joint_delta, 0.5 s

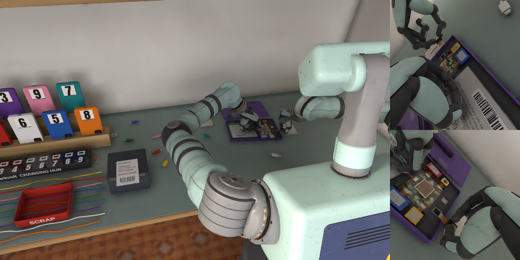R joints 78 60 -59 124 81 -111 121, 533 -148 26, 1 0 -100, 99 -13 1, 2, tips 16 29 92, 15 50 92, 5 37 53. L joints 89 33 -61 71 124 -77 -26, 575 -29 2, 0 -1 -100, 13 99 -1, 0, tips 15 -34 87, 16 -46 87, 5 -37 61. Torso joints 126. Base. Camera -176 375 683, 75 -18 -63, -23 -97 1

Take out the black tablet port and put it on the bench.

R441556500568459526506498t501519487i503486491m500500500 L492496497492493503491502t500505504i499495505m500500500 T499 B500500500
